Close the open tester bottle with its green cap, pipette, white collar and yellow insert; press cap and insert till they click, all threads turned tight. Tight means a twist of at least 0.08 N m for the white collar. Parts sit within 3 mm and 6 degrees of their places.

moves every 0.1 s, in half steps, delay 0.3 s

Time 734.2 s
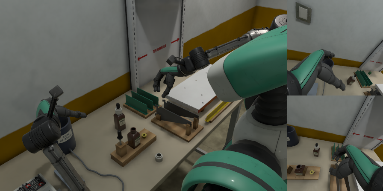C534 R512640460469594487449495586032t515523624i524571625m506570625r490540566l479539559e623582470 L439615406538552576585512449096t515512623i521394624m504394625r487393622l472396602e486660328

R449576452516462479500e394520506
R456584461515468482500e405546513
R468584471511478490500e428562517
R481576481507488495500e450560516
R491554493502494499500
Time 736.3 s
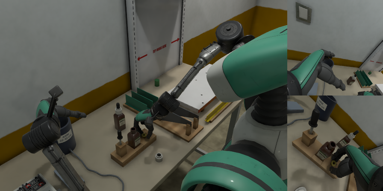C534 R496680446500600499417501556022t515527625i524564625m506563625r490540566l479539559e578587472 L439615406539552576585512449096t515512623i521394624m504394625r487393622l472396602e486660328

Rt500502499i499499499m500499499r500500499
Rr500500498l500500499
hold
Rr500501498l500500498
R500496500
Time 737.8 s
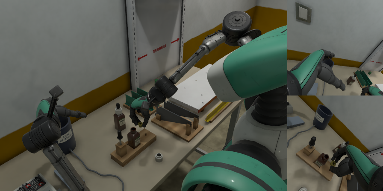C534 R490658440500600500417500556016t515529625i523561625m507560625r490541564l478539557e578578468 L439615406538552576585512449096t515512623i521394624m504394625r487393622l472396602e486660328

R497510497
hold
hold
hold
R500504500502500499500e499506503
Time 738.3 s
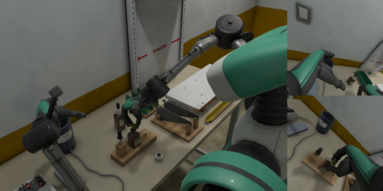C534 R486658436500600500417501556016t515529625i523561625m507560625r490541564l478539557e573580468 L439615406539552576585512449096t515512623i521394624m504394625r487393622l472396602e486660328

R501510502e495516504
R501512502501500497500e496518506
R500512500e495514504
R500512500
R500510500
hold
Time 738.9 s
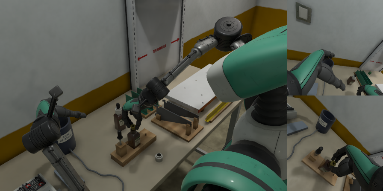C534 R486660437501600500417501556016t515529625i523561625m507560625r490541564l478539557e573582468 L439615406539552576585512449096t515512623i521394624m504394625r487393622l472396602e486660328

R500502500
hold
hold
Rt500502500
Rt500499500i500499500m500499500
Ri500501500m500501500
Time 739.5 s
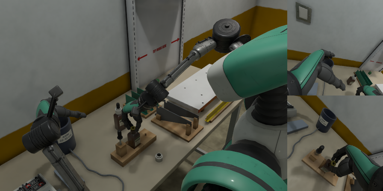C534 R486662437502600501417501556016t515529625i523561625m507560625r490541564l478539557e572584469 L439615406539552576585512449096t515512623i521394624m504394625r487393622l472396602e486660328

Rt500498500i500502500m500502500
Rt500498500i500503500m500503500
Rt500497500i500504500m500504500
Rt500496500i500506500m500508500r500500501l500500501
Rr500500502l500500502
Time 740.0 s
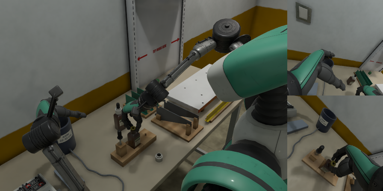C534 R486662437502600501417501556019t515528625i523562625m507561625r490541564l478539557e572584469 L439615406539552576585512449096t515512623i521394624m504394625r487393622l472396602e486660328

Rt500499500i500504500
Rr500499501l501500501
R500496500
R502486499
R509482497
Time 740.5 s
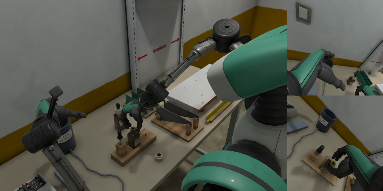C534 R486662437502600500417501556030t515524625i523569625m507569625r490541565l478539559e572584469 L439615406539552576585512449096t515512623i521394624m504394625r487393622l472396602e486660328

R523488494501500502500
R528496494499500503500r500500501
R524506496
R516514496
R508516499
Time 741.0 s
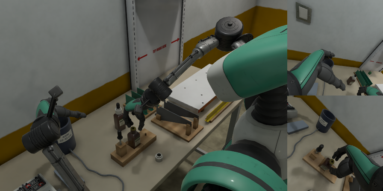C534 R489659436501600501417500556030t515524625i523569625m507569625r490540566l479539559e574582469 L439615406539552576585512449096t515512623i521394624m504394625r487393622l472396602e486660328

R504522501
R504528501
R504534501
R506538500
R506540498i501501502
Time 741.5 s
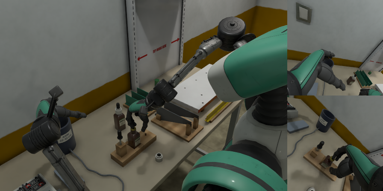C534 R491661435498600501417498556030t515524625i523569624m507569625r490540566l479539559e576583470 L439615406538552577585512449096t515512623i521394624m504394625r487393622l472396602e486660328

hold
hold
Ri501504503
hold
Ri501505504
Ri502506503 Li501500500r500508501l500501501
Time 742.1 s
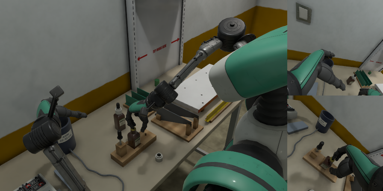C534 R490661436496600501417496556029t515524625i523566624m507569625r490540566l479539559e576583470 L440615406538552576585512449096t515512623i521394624m504394625r487393622l472396602e486660328

Li502500500m501500500r500538496l502520507
Ri502507502 Lm502500500r502563471l505552499
Ri502507502 Li502500500r502555450l507563472
Ri502508503 Lr503528451l505543452
Ri502508502
Ri502509502 Ll501500483
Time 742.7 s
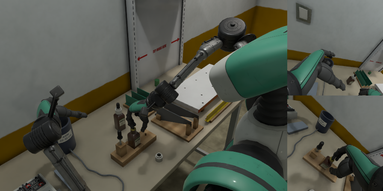C534 R490661436495600501417495556029t515524625i523567625m507569625r490540566l479539559e576583470 L440614406538552577585512449096t515512623i523395624m505394625r487432617l474418609e486660328

Lr500500497l501500498
R506536500i502509502 L498504505499502503500t500495501i500508501m500506500r500500498l500500497
R506524500e497510503 L501506508496504508500t500489501i500514501m500511500
R508502504497500491500i502509502 L508510510490508514500t500489501i500514501m500512500
R511474513495502493500 L515510512487514522500t500487500i500511500m500512500
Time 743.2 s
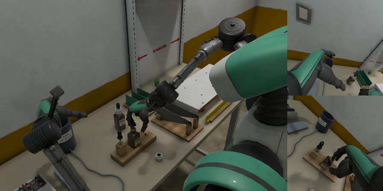C534 R491661435496600501417496556029t515524625i524568625m507569625r490540566l479539559e576583470 L440614405538552576585512449096t515512623i524395624m506394625r490460567l479462563e486660328

R518450534494506500500 L524512515483518529500t500488500i500511500m500512500
R533440556492512507500i499496499 L533514516481520535500t500487500i500511500m500512500
R546450575489516510500i498493499 L538514518479522537500t500487500i500511500m500512500
R550464586488518513500i498493499e612534522 L538514518479524537500t500488500i500512500m500512500
R551476590488518513500i499496499 L536518519479524537500t500490500i500512500m500512500
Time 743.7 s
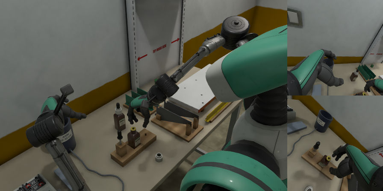C534 R493655439498600498418499558034t515524625i526577627m507569625r490540566l479539559e583582472 L443617408536565567577520440069t515496624i524414626m506411625r490460566l478461560e484658327

R552484592488518513500 L534520518479524537500t500491500i500506500m501511500
R551486590486520515500 L534516518480522539500t500492500i500504500m501505500
R553488589486520515500 L538518516478522540500t500497500m500504500
R554488591488520515500 L538518518477524538500m500501500
R554490591488518515500 L538520518479524537500t500494499i499505499m500505499r500500499
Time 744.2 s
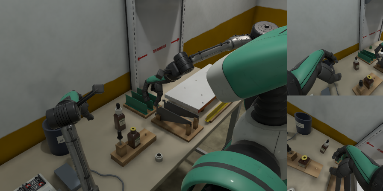C534 R507646463483598487430497572030t515524625i524569626m507569625r490540566l479539559e618593475 L453623412519588544550530419032t515478624i524431626m506431625r490460566l478461560e480654325

R553490589488518513500 L538520518479522537500t500498500i500501500m500501500r499500500
R553490589488520513500 L536522517479522537500t500499500r499500500
R548490581488518515500 L538522516479524537500m500498500r500500501
R542492570490516512500 L538526516479524537500i500499500
R532492554493512509500 L538530516479522537500
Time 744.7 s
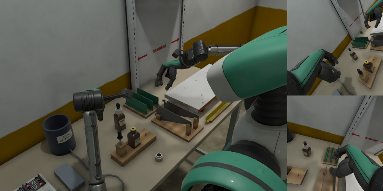C534 R520642485468593481443497582030t515524625i524569625m507569625r490540566l479539559e635605470 L461628416495597525524526406022t515472624i523435625m507435625r490460566l478461559e477651326

R522494537496508506500e512508492 L538534516479522537500
R512498521497506503500e507500495 L535538515481522535500
R505500509e504496499 L531542510483520529500
L522544507488514521500
L510536505495506510500
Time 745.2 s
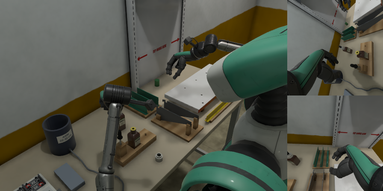C534 R529640502455587478455500589030t515524625i524569625m507569625r490540566l479539559e643613465 L471637420462592510493508401026t515474624i524433626m506433625r490460566l478461559e475646329

L503524501
L499512498
hold
hold
L500498500
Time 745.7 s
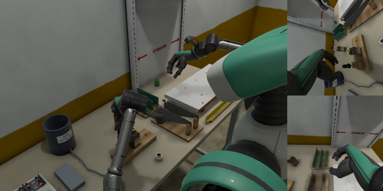C534 R530640503455587478456500590030t515524625i524569625m507569625r490540566l479539559e643613465 L474645422450587507485499401026t515474624i524433626m506433625r490460566l478461559e476648328

hold
hold
L500498500
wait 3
L501508502
L503518501
L503528501
L503534501501502502500
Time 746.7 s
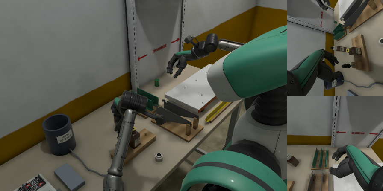C534 R530640503455587478456500590030t515524625i524569625m507569625r490540566l479539559e643613465 L474645422451587507485499401026t515474624i524433626m506433625r490460566l478461559e476648328

L503534501
L502528499t500497500i500503500m500502500
L500524500t500495500i500506500m500504500
L500520500m500504500
Lt500496500i500506500m500504500
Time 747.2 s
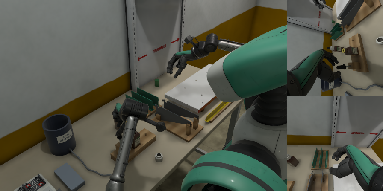C534 R530640503455587478456500590030t515524625i524569625m507569625r490540566l479539559e643613465 L475653422450586507484499401026t515474624i524433626m506433625r490460566l478461559e478651325

Lt500496500i500506500m500504500
Lt500496500i500506500m500504500
Lt500496500i500506500m500505500
Lt500501500i500501499m500505500
Lm500505500
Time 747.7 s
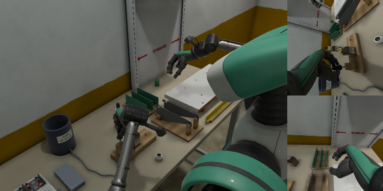C534 R530640503455587478456500590030t515524625i524569625m507569625r490540566l479539559e643613465 L475657422450586507484499401013t515468624i524441626m506438625r490460567l478461559e479653323

Lt500496499i499504499m500500499r500500499
Lt500494499r500500498l501499499
Lm500498500l501499498
L500490500t500496499r500500498
L500474500m500501500
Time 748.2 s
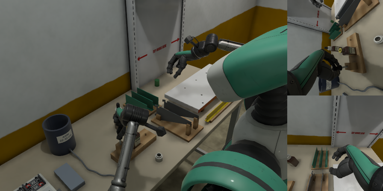C534 R530640503455587478456500590030t515524625i524569625m507569625r490540566l479539559e643613465 L475657422450586508484499401010t515469625i524443625m507443625r490460566l478461559e479653323

L500450500
L503430501
L510416509499502498500
L518414519497504499500
L532432537497506497500
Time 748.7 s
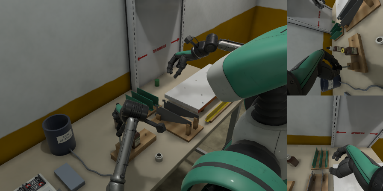C534 R530640503455587478456500590030t515524625i524569625m507569625r490540566l479539559e643613465 L475651422450586507484499401009t515467625i524444626m507441625r490460564l479460558e478651325

L544454552497508497500
L544478552497510497500
L536494542497508497500e505478538
L521508522e498484511
L507516508500502500500e494494494
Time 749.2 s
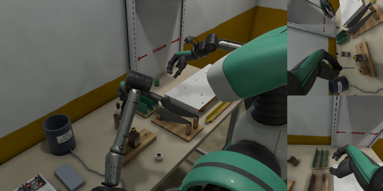C534 R530640503455587478456500590030t515524625i524569625m507569625r490540566l479539559e643613465 L481633430452588508480498402009t514467625i524445626m507441625r490460564l479460558e476641342

L500512500e494500489
hold
hold
hold
L502500499506500498500
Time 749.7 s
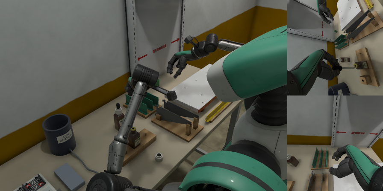C534 R530640503455587478456500590030t515524625i524569625m507569625r490540566l479539559e643613465 L486634436454588508476496403009t514467625i524445626m507441625r490460564l479460558e476637346

L504502499511500496500
L501508497511500496500
L501512497508500497500
L502522499504500499500
L500534500
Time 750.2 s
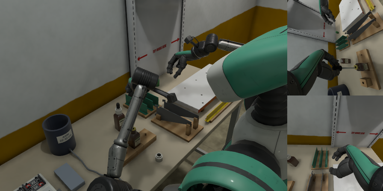C534 R530640503455587478456500590030t515524625i524569625m507569625r490540566l479539559e643613465 L487635436455589513476502403009t514467625i524445626m507441625r490460564l479460558e476639344

L499546498
L499556498
L500560500
L500556500
L502544499
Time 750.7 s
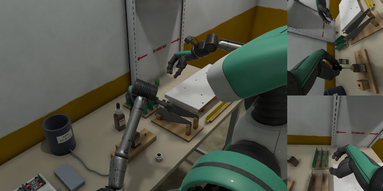C534 R530640503455587478456500590030t515524625i524569625m507569625r490540566l479539559e643613465 L487643436456589515476504403009t514467625i524445626m507441625r490460564l479460558e477644339

L502532499
L499522498
L499516498
L500508500
hold
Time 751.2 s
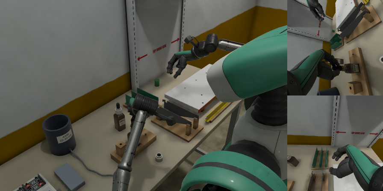C534 R530640503455587478456500590030t515524625i524569625m507569625r490540566l479539559e643613465 L487656436456589515476505403009t514467625i524445626m507441625r490460564l479460558e479650334

L500500500
hold
Lt501497499
Lt500499500i500501500m499500500
Lt500501500i500499500m500499500
Lt500501500i500498500m500498500
Lt500502500i500498500m501498500
Lt500503500i500497500m500497500
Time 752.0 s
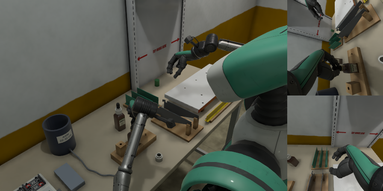C534 R530640503455587478456500590030t515524625i524569625m507569625r490540566l479539559e643613465 L487657436456589515476505403009t514467625i524444626m506441625r490460564l479460558e479651333

Lt500506500i500493500m500494500
Lt501506500i500490499m500493500r500500501l500500501
Lt501503500m500495500r500500502
Ll500500502
hold
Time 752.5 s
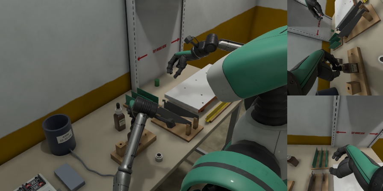C534 R530640503455587478456500590030t515524625i524569625m507569625r490540566l479539559e643613465 L487657436456589515476505403020t514472625i524439626m507436625r490460564l479460558e479651333

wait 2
Ll500501500
L500496500
L500486500
L500474500
L504462499500498500500
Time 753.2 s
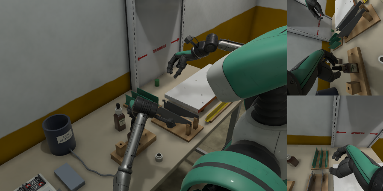C534 R530640503455587478456500590030t515524625i524569625m507569625r490540566l479539559e643613465 L487657436456589515476505403027t515474625i524432625m507433625r490460566l479461560e479651333

L507458495501492497500t500502500i500498500m500498500
L514470493501482491500t500508500i500492500m500492500
L521490488503470486500
L526510484505462483500
L530520483504458482500
